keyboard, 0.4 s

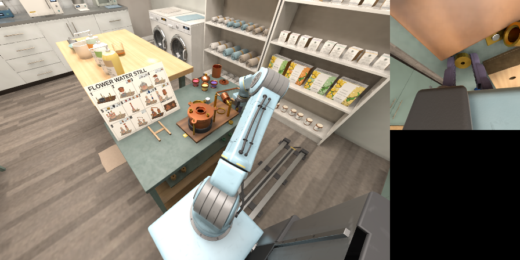R 285 627 723, 0 100 1, -35 -1 94, 27. Base. Camera 643, 0 75 66, 100 0 0

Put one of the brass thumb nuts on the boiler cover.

> a5 r55 s3 k1 q9 x27
